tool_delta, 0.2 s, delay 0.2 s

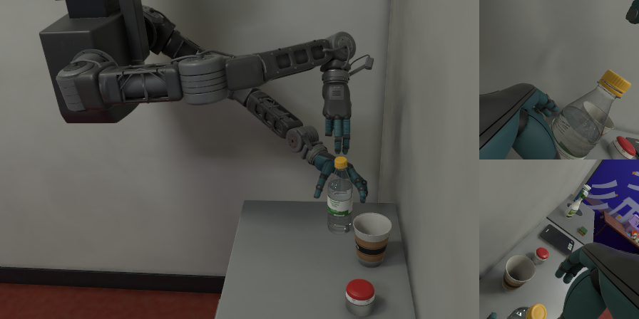R 199 640 1157, 0 100 0, -15 0 -99, 69, tips 15 5 124, 24 89 125, 6 89 125, -10 40 66. L 203 813 1177, -12 42 -90, -99 1 14, 96, tips 15 12 123, 21 -106 124, 4 -106 125, -12 -107 121. Camera 914, -4 50 86, 100 8 0

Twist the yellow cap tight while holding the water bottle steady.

R501500480500500500504t500498500i500502500m500503500r500500500 L487500448500500500500t500500500i500500500m500500500r500500500
